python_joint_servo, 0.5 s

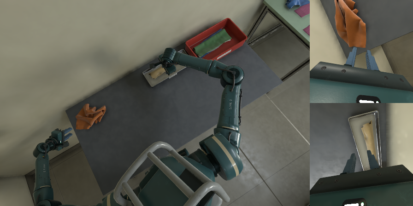R joints 94 46 -101 81 -93 72 -54, 580 -284 158, 21 0 -98, 98 0 21, 34. L joints 70 62 -88 66 -59 49 -149, 573 401 72, 39 -44 -81, -57 58 -59, 28. Torso joints 463. Base. Camera 124 -43 1133, 30 -8 -95, -50 -86 -9
right.servo_j([1.642, 0.799, -1.766, 1.412, -1.619, 1.263, -0.945])
right.gripper.move(0.034)
left.servo_j([1.228, 1.079, -1.540, 1.147, -1.036, 0.860, -2.593])
left.gripper.move(0.028)
torso.move(0.463)
base.move(0.000, 0.000, 0.000)

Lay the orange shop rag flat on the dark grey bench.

left.servo_j([1.189, 1.083, -1.511, 1.127, -0.991, 0.844, -2.679])
left.gripper.move(0.025)
